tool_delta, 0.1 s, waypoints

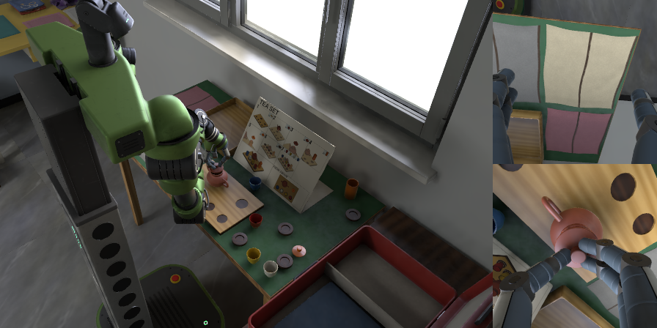R -115 1216 1280, 0 100 1, -99 0 -10, 7, tips 0 -11 145, 12 13 146, -12 13 147. L -518 1114 1598, 0 100 0, -65 0 76, 126, tips 0 75 145, 12 -74 147, -12 -74 147. Base. Camera 1338, 0 69 73, 100 0 0

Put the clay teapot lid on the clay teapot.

R500499501500501500493t500508497i500492498m500492497 L500500500500500500500 B500500500
